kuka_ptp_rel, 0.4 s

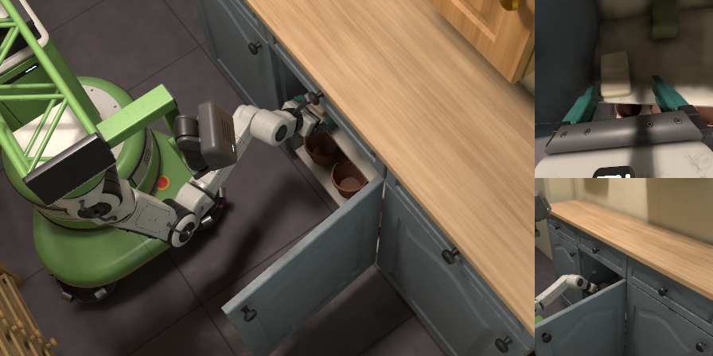R joints -72 10 -39 90 -5 -48 -165, 247 593 27, -14 75 -64, 98 18 0, 94. Torso joints 119. Camera 1064 76 1793, -38 15 -91, 56 82 -10

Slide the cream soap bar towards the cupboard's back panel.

PTP_REL {A1 -2.76, A2 6.51, A3 -0.67, A4 -8.27, A5 0.17, A6 2.63, A7 5.52}
